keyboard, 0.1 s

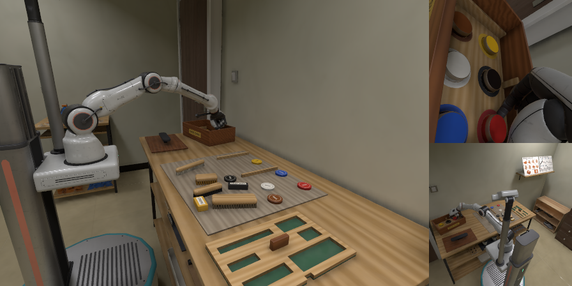R 45 398 1514, 36 93 1, -3 0 100, 29, tips 21 32 177, 22 100 178, 9 64 89, -14 60 80, -31 59 72. Base. Camera 440, 0 29 96, 100 -1 0

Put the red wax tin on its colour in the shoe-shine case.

> z2 thumb 0 -2 0
